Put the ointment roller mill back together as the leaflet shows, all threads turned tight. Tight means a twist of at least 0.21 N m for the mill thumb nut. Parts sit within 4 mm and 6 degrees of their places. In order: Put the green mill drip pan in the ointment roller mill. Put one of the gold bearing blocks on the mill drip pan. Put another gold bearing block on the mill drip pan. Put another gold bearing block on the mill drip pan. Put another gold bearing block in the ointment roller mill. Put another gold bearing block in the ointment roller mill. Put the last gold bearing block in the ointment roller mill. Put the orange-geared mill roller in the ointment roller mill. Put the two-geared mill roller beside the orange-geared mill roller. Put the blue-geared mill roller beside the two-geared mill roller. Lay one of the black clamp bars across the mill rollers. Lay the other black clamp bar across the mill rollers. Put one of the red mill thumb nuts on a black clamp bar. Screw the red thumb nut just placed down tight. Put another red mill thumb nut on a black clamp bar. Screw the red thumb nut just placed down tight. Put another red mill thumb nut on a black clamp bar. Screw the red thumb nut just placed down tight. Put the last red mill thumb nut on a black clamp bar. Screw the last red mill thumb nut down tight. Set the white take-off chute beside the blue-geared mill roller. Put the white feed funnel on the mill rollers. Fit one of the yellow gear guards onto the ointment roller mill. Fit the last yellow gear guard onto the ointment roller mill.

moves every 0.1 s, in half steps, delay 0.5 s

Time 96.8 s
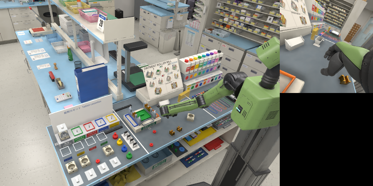C536 R583781566502595531581480555041t514519624i524575625m506575625r490541566e629716537

R512496481
hold
R499500498500500500500
hold
hold
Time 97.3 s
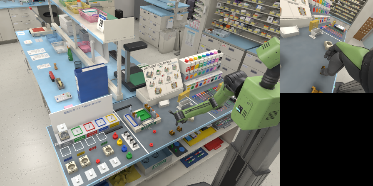C536 R597781547488597520573495568041t514519624i524575625m506575625r490541566e652717537

hold
hold
R497502499
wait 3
R500508500497494499500
R498518501493490498500
